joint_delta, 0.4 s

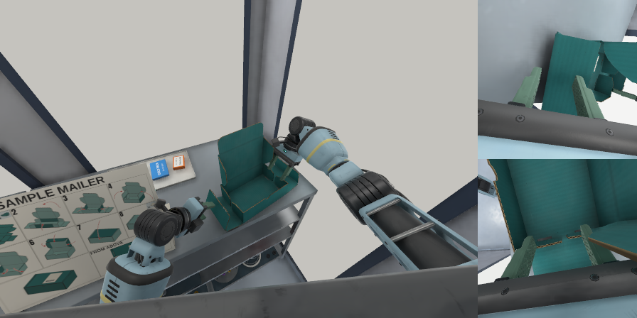R joints 68 15 -35 43 61 -100 -105, 569 -206 83, -17 36 -92, 87 49 3, 65. L joints 9 4 -19 123 17 -78 60, 416 78 73, 57 -44 -69, 36 -63 69, 46. Torso joints 517. Base. Head -5 42. Camera 93 -6 599, 74 -6 -67, -9 -100 0

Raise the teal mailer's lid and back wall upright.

R491500497497496508497501 L505493494492491503501500 T499 B500500500
